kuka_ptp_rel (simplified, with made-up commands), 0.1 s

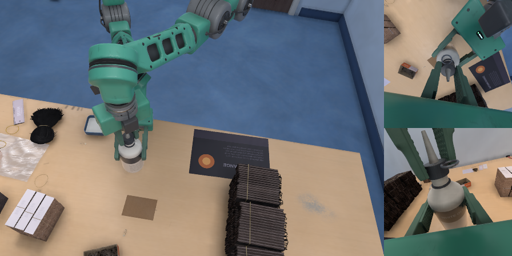R joints -30 -5 13 92 136 29 29, 600 34 137, 95 25 -16, 25 -97 0, 58. L joints -20 32 55 22 55 -141 119, 580 28 196, 0 0 -100, -70 71 0, 28. Torso joints 225. Base. Camera 916 210 795, -57 -5 -82, -20 98 8

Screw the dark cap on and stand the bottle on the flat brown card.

R: GRIP(48.6)
L: PTP_REL {A1 0.08, A2 -0.14, A3 -0.10, A4 0.14, A5 -0.13, A6 0.17, A7 -0.21}
L: GRIP(0.5)
